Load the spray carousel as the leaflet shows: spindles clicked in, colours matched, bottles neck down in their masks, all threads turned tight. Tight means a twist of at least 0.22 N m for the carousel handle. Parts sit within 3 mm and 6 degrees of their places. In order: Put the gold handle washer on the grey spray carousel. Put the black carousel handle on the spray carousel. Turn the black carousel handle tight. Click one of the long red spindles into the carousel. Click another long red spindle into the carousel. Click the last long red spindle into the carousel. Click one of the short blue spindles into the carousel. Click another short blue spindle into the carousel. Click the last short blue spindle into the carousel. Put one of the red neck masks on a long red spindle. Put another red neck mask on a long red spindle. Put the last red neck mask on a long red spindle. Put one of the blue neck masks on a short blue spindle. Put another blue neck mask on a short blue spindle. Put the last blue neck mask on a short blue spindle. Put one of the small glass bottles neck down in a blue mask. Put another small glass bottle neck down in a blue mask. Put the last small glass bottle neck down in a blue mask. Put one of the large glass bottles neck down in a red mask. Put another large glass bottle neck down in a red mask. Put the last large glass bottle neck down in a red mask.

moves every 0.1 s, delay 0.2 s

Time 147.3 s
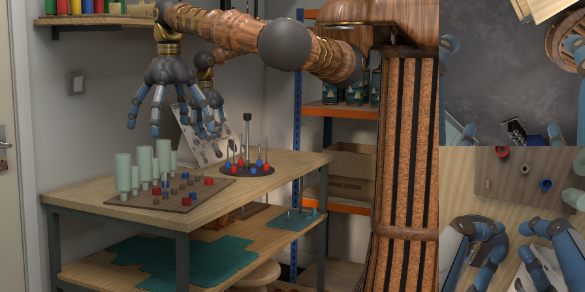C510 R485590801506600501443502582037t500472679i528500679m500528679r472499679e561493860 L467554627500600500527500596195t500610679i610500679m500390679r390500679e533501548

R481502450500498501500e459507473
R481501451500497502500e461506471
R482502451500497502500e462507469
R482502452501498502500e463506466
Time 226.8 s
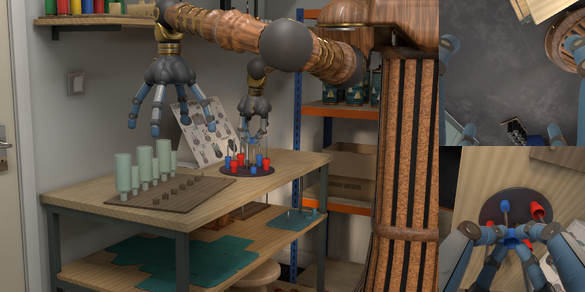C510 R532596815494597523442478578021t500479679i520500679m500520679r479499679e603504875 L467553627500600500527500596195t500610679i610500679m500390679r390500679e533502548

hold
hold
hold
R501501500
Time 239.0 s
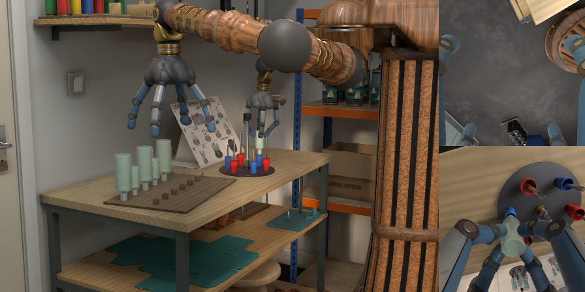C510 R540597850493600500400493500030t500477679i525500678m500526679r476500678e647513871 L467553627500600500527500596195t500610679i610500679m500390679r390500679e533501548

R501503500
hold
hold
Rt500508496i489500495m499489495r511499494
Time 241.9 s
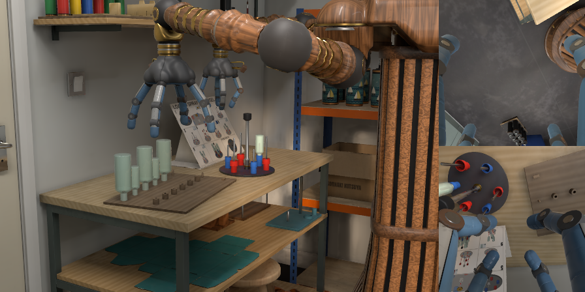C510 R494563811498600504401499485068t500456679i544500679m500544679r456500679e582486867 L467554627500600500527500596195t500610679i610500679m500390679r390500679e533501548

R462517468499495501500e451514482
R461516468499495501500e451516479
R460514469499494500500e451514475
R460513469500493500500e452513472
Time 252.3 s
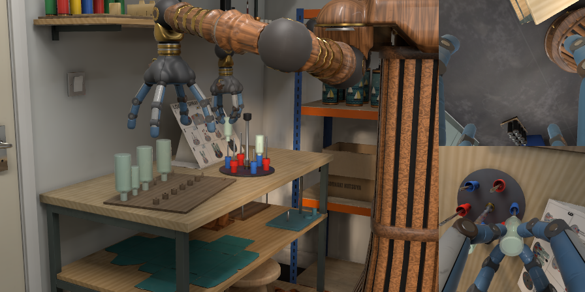C510 R507580840505600499450504587030t500476678i525500678m500525679r475500678e601490872 L467554627500600500527500596195t500610679i610500679m500390679r390500679e533501548

R501509500t500509495i487500494m501486493r511499495
R501513500
R501518500
R501522499
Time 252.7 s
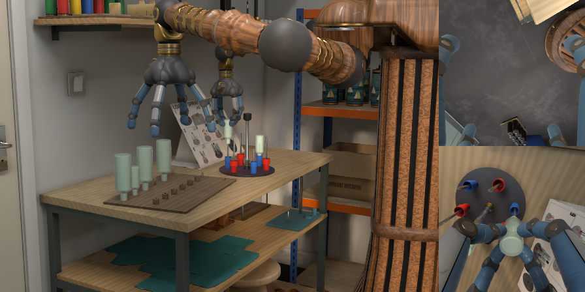C510 R507584840505600499450503587030t500476678i525500678m500525678r475500678e601492873 L467554627500600500527500596195t500610679i610500679m500390679r390500679e533501548

R501524499e492512501
R501524500
R501520500
R501515499501500501500
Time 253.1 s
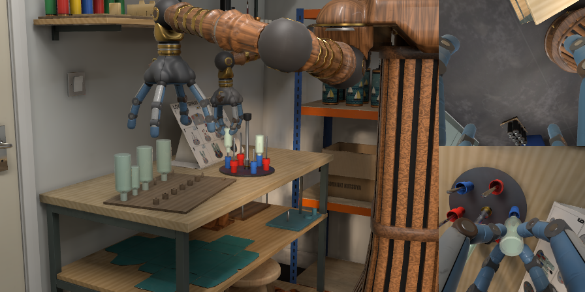C510 R507594840505600499450503587030t500476678i525500678m500525678r475500678e599498873 L467553627500600500527500596195t500610679i610500679m500390679r390500679e533501548

R502509500
R501504500
hold
R501500499
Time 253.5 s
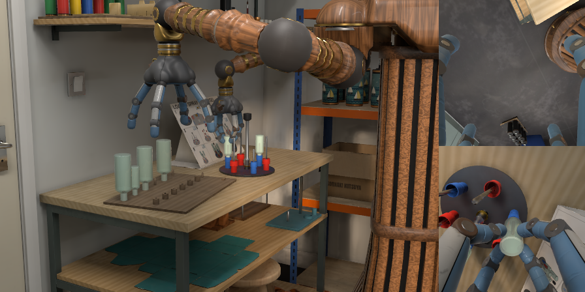C510 R507600840505600500450502587030t500476678i525499678m500525678r475500678e598501874 L467553627500600500527500596195t500610679i610500679m500390679r390500679e533501548

hold
R501500500
Rt500507497i490500496m501490495r508500496
Rt500502499i497500499m500496499r503500499
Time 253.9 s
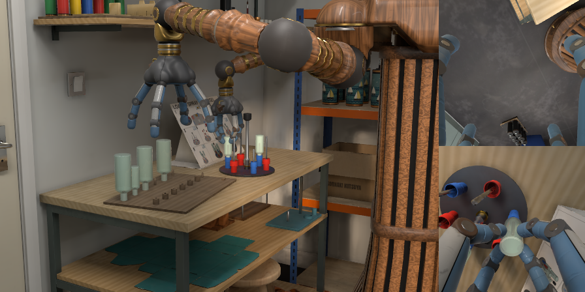C510 R507600840505600500450502587030t500476678i525499678m500525678r475500678e598501874 L467554627500600500527500596195t500610679i610500679m500390679r390500679e533501548

Rt500499500i501500500m500501500r499500500
R501499500t500499500i501500500m500501500r499500500
R501498500t500498500i502500500m500502500r498500500
R501495500t500498500i502500500m500502500r498500500
R501490500t500494500i506500500m500506500r494500500
R500483498t500489500i512500500m500511500r489500500e497490498
R498478496500499500500t500485500i515500500m500515500r485500500e495487497
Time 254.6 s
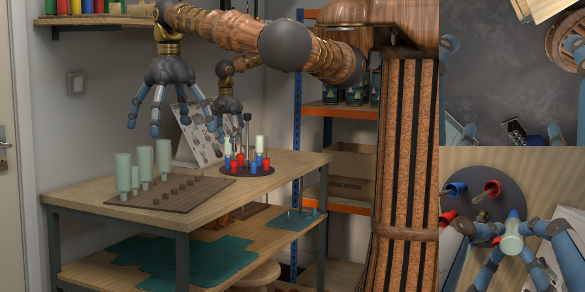C510 R507598840505600500450502587036t500472678i528499679m500528679r472500678e599500874 L467554627500600500527500596195t500610679i610500679m500390679r390500679e533501548

R491476489500497500500e488488496
R484477482500495500500e480490495
R476481473500492500500e469493493
R470486466500490501500e460496490
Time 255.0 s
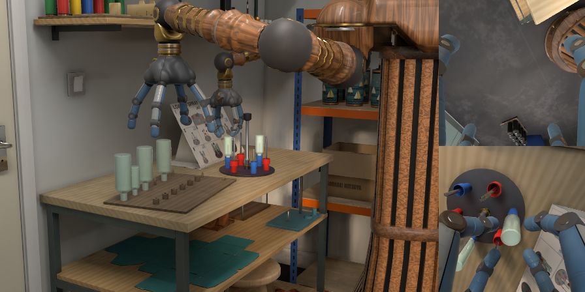C510 R504589836504600500448502585066t500457678i542499679m500543679r458500678e595494872 L467553627500600500527500596195t500610679i610500679m500390679r390500679e533501548

R468490461500488501500e456499488
R468491459501486502500e455502486
R468492457501484502500e455503484
R469493457500483502500e456502482
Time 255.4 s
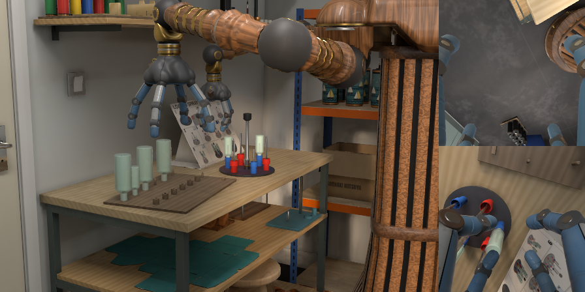C510 R491583821503600501434501575068t500456678i544499679m500544679r456500678e577493867 L467554627500600500527500596195t500610679i610500679m500390679r390500679e533501548

R470494457500482502500e459501481
R470494457500481503500e459504479
R470494457500482503500e460504477
R470494457500482502500e459505474
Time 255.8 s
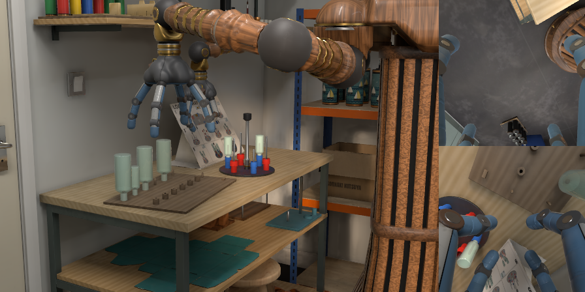C510 R476581802500600503417499555068t500456678i544499679m500544679r456500678e559493858 L467554627500600500527500596195t500610679i610500679m500390679r390500679e533501548

R471495456500482501500e459505471
R471495456500482501500e460505469
R472495456501482501500e462504467
R472495456501482501500e462506464
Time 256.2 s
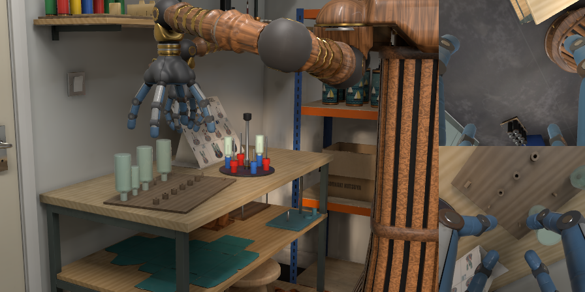C510 R463579783498600503405498530068t500456678i544499679m500544679r456500678e541494846 L467554627500600500527500596195t500610679i610500679m500390679r390500679e533501548

R471496456500482500500e464507462
R470498457500482500500e465510460
R470501458500482499500e466513457
R469503459499482498500e467513453
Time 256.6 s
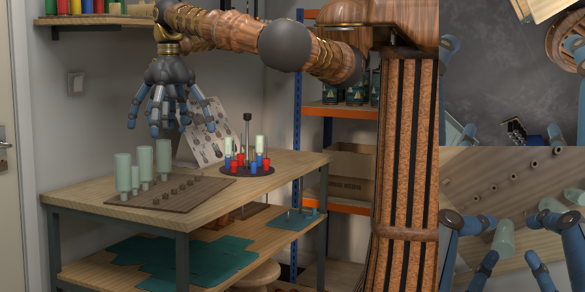C510 R449577763498600503400498503068t500456678i544499679m500544679r456500678e526497829 L467554626500600500527500596195t500610679i610500679m500390679r390500679e533501548

R468505460499483498500e469512449
R468508461499483498500e471515446
R472514466500485498500e476519449
R478520473500488499500e481518455
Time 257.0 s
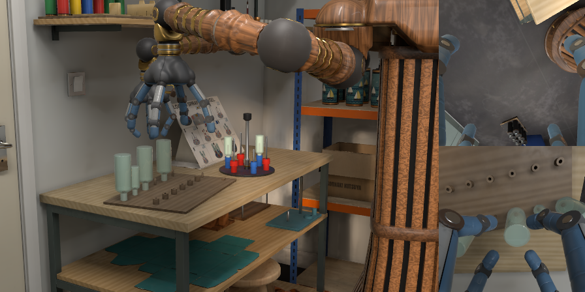C510 R435579744502600502403503476068t500456678i544499679m500544679r456500678e512502808 L467554627500600500527500596195t500610679i610500679m500390679r390500679e533501548

R486526483500492500500
R493527492500496501500
R498523498
R500515500
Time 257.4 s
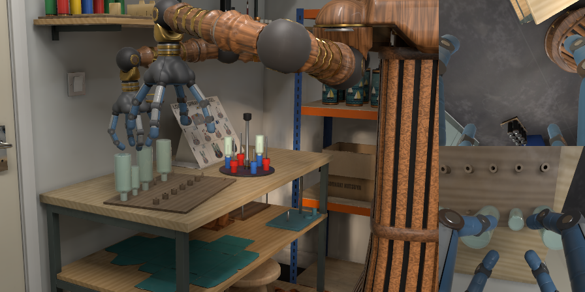C510 R426589733506600502409506460068t500456678i544499679m500544679r456500678e507510794 L467554626500600500527500596195t500610679i610500679m500390679r390500679e533501548

R502507501
hold
R501499501
hold
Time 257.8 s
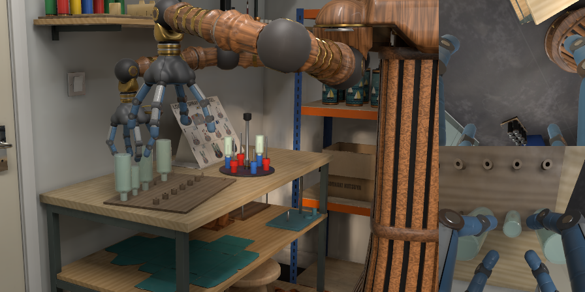C510 R426595733505600502409505460068t500456678i544499679m500544679r456500678e507513794 L467554627500600500527500596195t500610679i610500679m500390679r390500679e533501548

Rt500502501i497501500m500497500r502500501
R502502501t500504501i495501500m500495500r504500501
R502505501t500504500i495500500m500495500r504500500
R502508501t500506500i495500500m500495500r506500500
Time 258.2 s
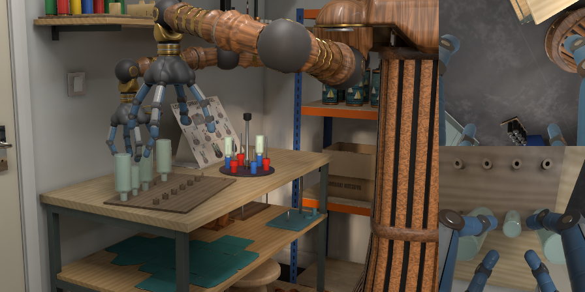C510 R426595733504600502409505460064t500458679i542500679m500542679r457500679e507513794 L467554627500600500527500596195t500610679i610500679m500390679r390500679e533501548

R502512501t500506500i495500500m500495500r506500500
R502517500t500505500i495500500m500495500r505500500
R501519500t500506500i495500500m500495500r506500500e498509493
R501516501t500505500i495500500m500495500r506500500
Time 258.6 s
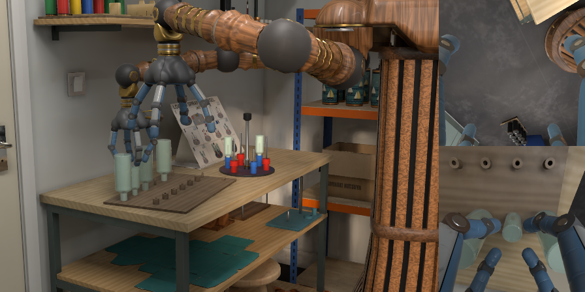C510 R426601733505600502409505460051t500465679i536500679m500536679r464500679e507517793 L467554627500600500527500596195t500610679i610500679m500390679r390500679e533501548

R502512501t500505500i494500500m500495500r506500500
R502508501t500505500i494500500m500495500r506500500
R502505501t500505500i494500500m500495500r506500500
R501502501t500505500i494500500m500495500r506500500
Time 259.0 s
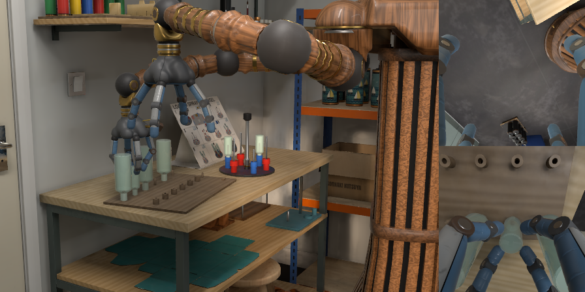C510 R426607733505600502409505460039t500471679i529500679m500530679r471500679e506519793 L467554627500600500527500596195t500610679i610500679m500390679r390500679e533502548

Rt500506500i494500500m500494500r506500500
Rt500501499i498500499m500499499r502500499
Rt500504497i493500496m500493496r508500496
Rt500508495i487500493m500488493r513500493
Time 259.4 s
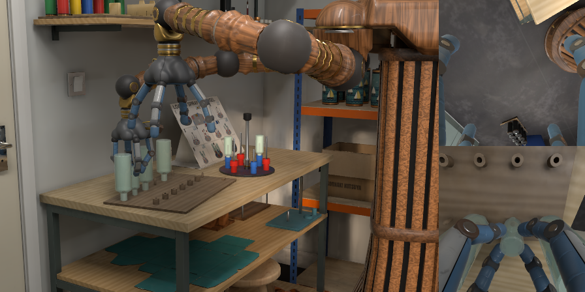C510 R426608733504600502409505460032t500475680i526500680m500527680r474500680e506519793 L467554627500600500527500596195t500610679i610500679m500390679r390500679e533502548

Rt500511495i484500492m500485493r516500492
hold
Rr516500492
hold
hold
R502498501
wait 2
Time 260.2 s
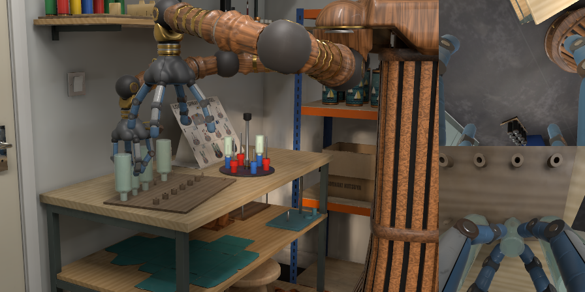C510 R426608733504600502409505460030t500476679i525500679m500526678r475500679e506519793 L467554627500600500527500596195t500610679i610500679m500390679r390500679e533502548

hold
R502495501
R502490501
R501482501
R501474500
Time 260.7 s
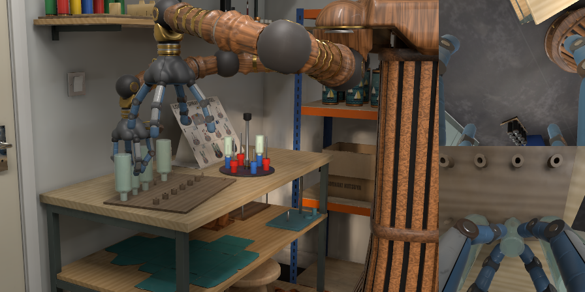C510 R426607733504600502409505460030t500476679i525500679m500526678r475500679e507519793 L467554627500600500527500596195t500610679i610500679m500390679r390500679e533502548

R502464500e499484497
R503458501e500480498
R509458502499499499500e502477502
R517462502498498499500
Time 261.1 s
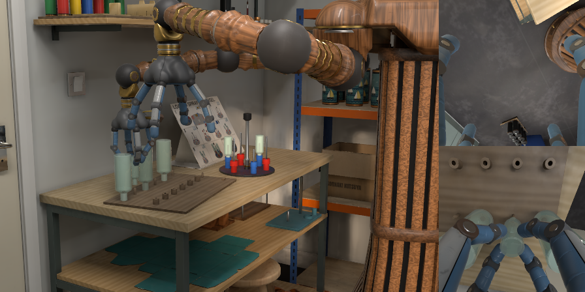C510 R426594733504600502409505460030t500476679i525500679m500526678r475500679e507511795 L467553627500600500527500596195t500610679i610500679m500390679r390500679e533501548

R527468504498496499500
R537476507498495499500
R544485512497494499500e516493537
R547490517497493499500e519495540
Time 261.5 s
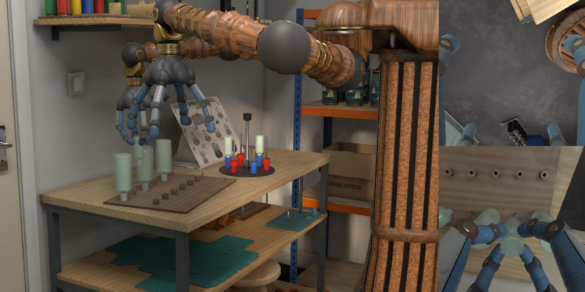C510 R435579734505600500410504456030t500476679i525500679m500526678r475500679e512503805 L467554626500600500527500596195t500610679i610500679m500390679r390500679e533502548

R546494523498492498500e521497539
R544497529499492498500e523496537
R542497533500492498500e525498537
R541497535500492498500e527498536
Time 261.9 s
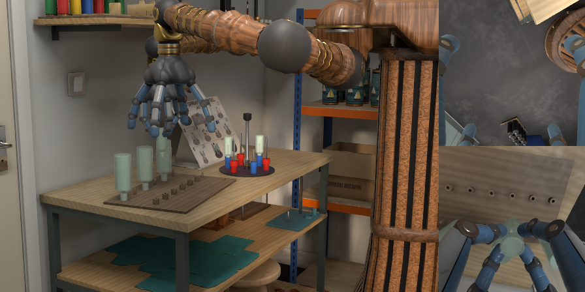C510 R454576742505600498416503446030t500476679i525500679m500526678r475500679e522499824 L467554627500600500527500596195t500610679i610500679m500390679r390500679e533502548

R541498537500492498500e529498535
R541499537501491499500e531499534
R540498537501491499500e532499532
R540498537501492499500e534499531
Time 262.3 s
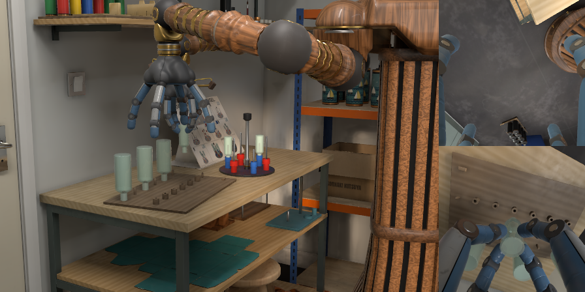C510 R472575758506600499423504436030t500476679i525500679m500526678r475500679e536498841 L467554627500600500527500596195t500610679i610500679m500390679r390500679e533502548

R540499537501492499500e537498530
R540500537501492499500e539500529
R540500538500492499500e542502528
R540501538500493499500e544501526
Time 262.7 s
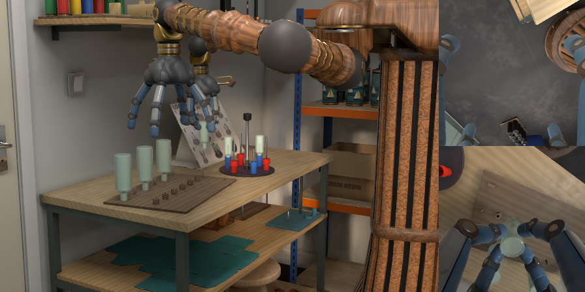C510 R488574774505600501432505427030t500476679i525500679m500526678r475500679e553497855 L467554627500600500527500596195t500610679i610500679m500390679r390500679e533502548

R540502538501494500500e547501524
R540502537501494500500e549502522
R539503537501495500500e551504520
R539504537501495500500e551504516
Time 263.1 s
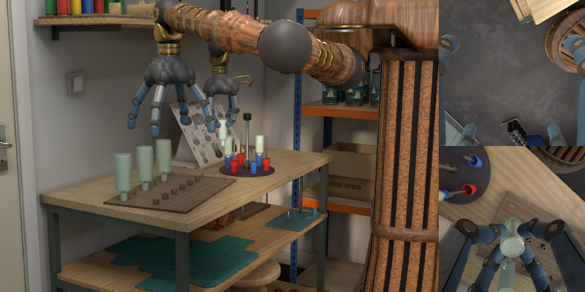C510 R505575790504600503440505420030t500476679i525500679m500526678r475500679e575497867 L467554627500600500527500596195t500610679i610500679m500390679r390500679e533502548

R539504537501495500500e555503514
R538504536501495500500
R533505531501496500500
R527505525500497500500
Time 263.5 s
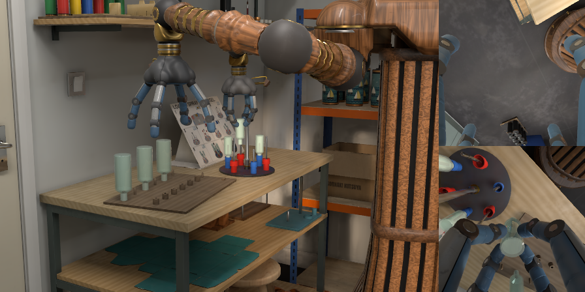C510 R522577806503600504446505416030t500476679i525500679m500526678r475500679e601499874 L467554627500600500527500596195t500610679i610500679m500390679r390500679e533502548

R518504517500498499500
R510503509501499499500
R504502503
hold
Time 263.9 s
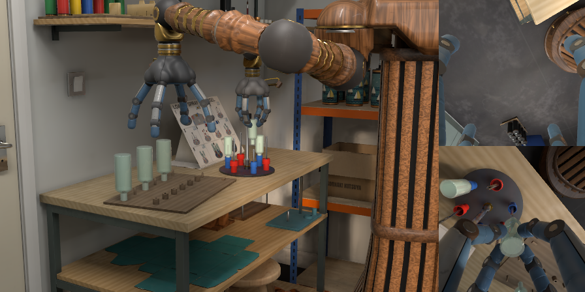C510 R532579816503600504450504414030t500476679i525500679m500526678r475500679e614502875 L467553627500600500527500596195t500610679i610500679m500390679r390500679e533502548

hold
R502499500
hold
R501500500
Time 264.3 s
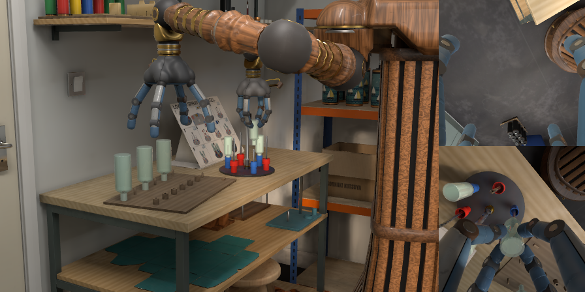C510 R532580816503600505450505414030t500476679i525500679m500526678r475500679e614502875 L467554627500600500527500596195t500610679i610500679m500390679r390500679e533502548

R500502499
R501504499499500501500
R501506499e500502500
R502509500
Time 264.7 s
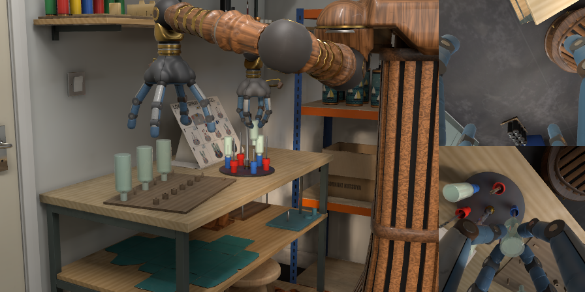C510 R532580816503600504450505414030t500476679i525500679m500526678r475500679e614503875 L467554627500600500527500596195t500610679i610500679m500390679r390500679e533502548

R501513500
R501518500500500501500
R501522500
R502524500
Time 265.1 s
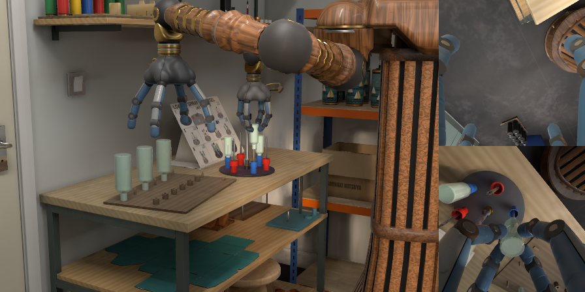C510 R532586816502600504450504414030t500476679i525500679m500526678r475500679e614506875 L467554627500600500527500596195t500610679i610500679m500390679r390500679e533502548

R502524500499500501500
R502520500
R502515500
R501508500e497502500
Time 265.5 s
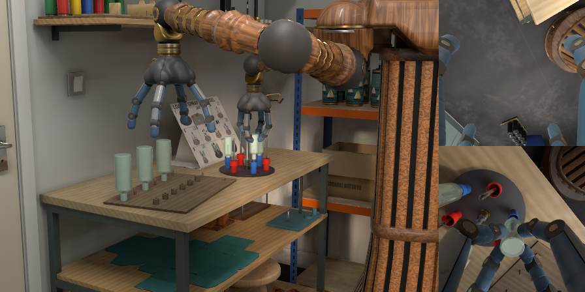C510 R532596816501600503450503414030t500476679i525500679m500526678r475500679e615513876 L467554627500600500527500596195t500610679i610500679m500390679r390500679e533502548

R501503500
R501501500
R501500500
hold
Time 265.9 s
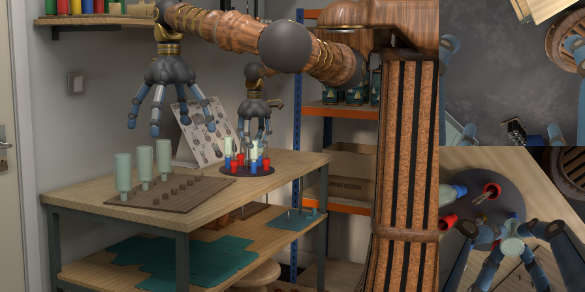C510 R533600816501600503450503414030t500476679i525500679m500526678r475500679e615514876 L467554627500600500527500596195t500610679i610500679m500390679r390500679e533502548

hold
Rt500505498i492499496m500493497r508500496
R501498500t500501500i499500500m500499500r501500500
Rt500499500i501500500m500501500r499500500
R501497500t500499500i502500500m500502500r499500500
R501495500t500498499i502500499m500502499r498500499
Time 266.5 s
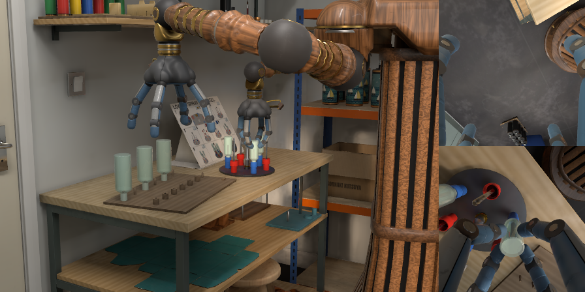C510 R532600816501600503450503414032t500475679i526500679m500527679r474500680e615514876 L467554627500600500527500596195t500610679i610500679m500390679r390500679e533502548

R501491500t500497499i502500499m500502499r497500499
R500485499t500491500i508500500m500508500r492500500
R498480497t500487500i513500500m500513500r487500500
R493477491t500483500i517500500m500517500r483500500
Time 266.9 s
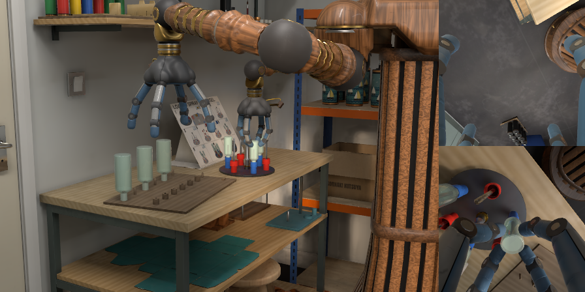C510 R532597816501600503450503414037t500472678i528500679m500529678r472500679e615512876 L467554627500600500527500596195t500610679i610500679m500390679r390500679e533502548

R486478486m500512500
R476482480e461488497
R468487475
R462491474
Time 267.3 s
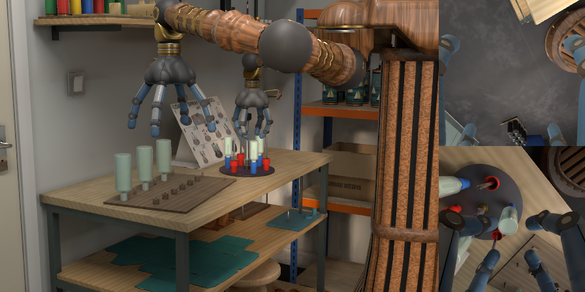C510 R528588812501600503450503414071t500454679i545500679m500545678r455500679e605507875 L467553627500600500527500596195t500610679i610500679m500390679r390500679e533502548

R459493477
R456494480499500501500e450499487
R454495483e454499486
R453496485e455501484
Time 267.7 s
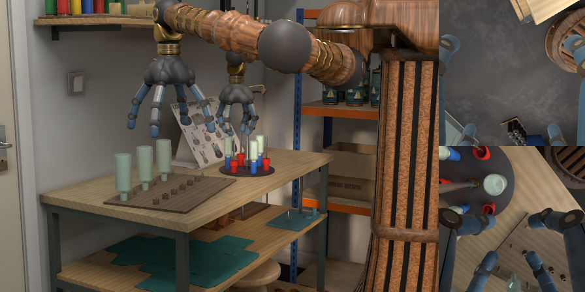C510 R510584801502600503450503414073t500454679i546500679m500547678r453500679e582505870 L467554627500600500527500596195t500610679i610500679m500390679r390500679e533502548

R452496486e457503483
R451496487e458503481
R452497488e461503480
R452498488499500502500e461503477
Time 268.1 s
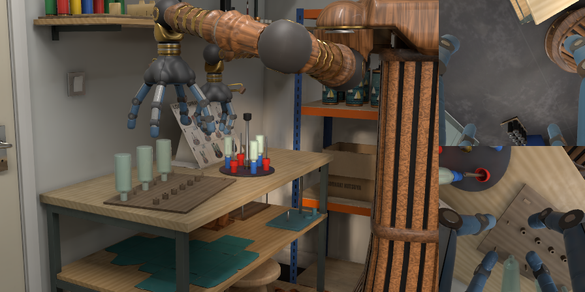C510 R489582794502600502450502414073t500454679i546500679m500547678r453500679e562506862 L467553627500600500527500596195t500610679i610500679m500390679r390500679e533502548

R451498489e464503477
R452498490e463504474
R453499491e465504473
R458499492
